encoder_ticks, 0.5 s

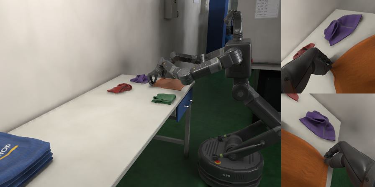R joints 67 23 -58 79 32 -77 48, 645 -130 825, 0 0 -100, 100 -6 0, 0, tips 16 41 125, 23 53 127, 7 52 126, -12 47 122, -28 49 109. L joints 70 19 -60 73 35 -73 43, 659 99 825, 0 0 -100, -100 5 0, 0, tips 15 -41 124, 22 -54 127, 2 -50 125, -12 -47 122, -28 -48 109. Torso joints 228. Base. Camera -33 1860 1405, 39 -86 -33, -91 -41 -3
2811,2312,1392,2949,2416,1168,2595,0,16,41,125,23,53,127,7,52,126,-12,47,122,-28,49,109,2840,2268,1369,2882,2449,1216,2533,0,15,-41,124,22,-54,127,2,-50,125,-12,-47,122,-28,-48,109,228,0,0,2048

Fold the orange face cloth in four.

2809,2366,1410,3139,2395,1065,2655,0,21,83,99,18,27,114,5,39,118,-12,47,122,-28,49,109,2833,2338,1393,3089,2428,1119,2604,0,21,-81,100,18,-27,113,6,-38,119,-12,-47,122,-28,-48,109,229,0,0,2048
